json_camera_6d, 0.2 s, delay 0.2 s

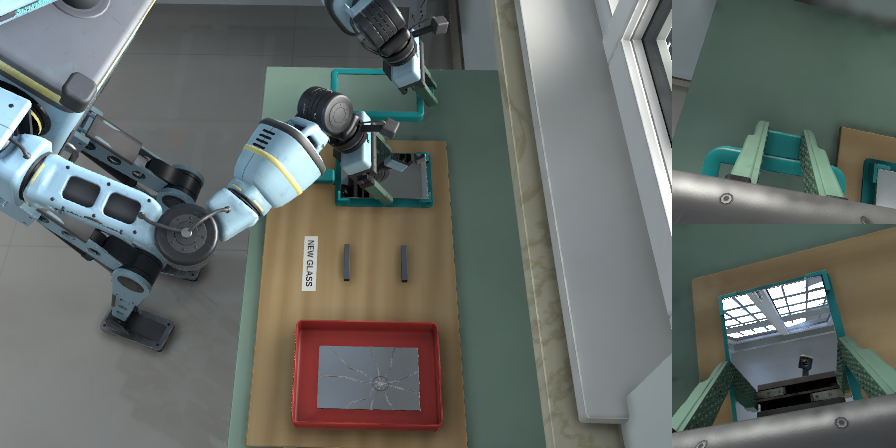R 91 -95 1348, 53 45 72, -1 85 -52, 104. L 184 -257 1411, 52 47 71, -3 84 -53, 31. Base. Camera 1900, 0 -53 -85
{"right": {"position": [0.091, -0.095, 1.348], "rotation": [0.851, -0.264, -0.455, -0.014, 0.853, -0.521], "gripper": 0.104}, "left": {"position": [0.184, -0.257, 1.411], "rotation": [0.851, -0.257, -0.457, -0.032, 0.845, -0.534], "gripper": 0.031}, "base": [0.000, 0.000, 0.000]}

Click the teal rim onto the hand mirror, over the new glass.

{"right": {"position": [0.091, -0.095, 1.349], "rotation": [0.851, -0.263, -0.455, -0.014, 0.854, -0.520], "gripper": 0.110}, "left": {"position": [0.184, -0.257, 1.411], "rotation": [0.852, -0.257, -0.457, -0.032, 0.845, -0.534], "gripper": 0.000}, "base": [0.000, 0.000, 0.000]}
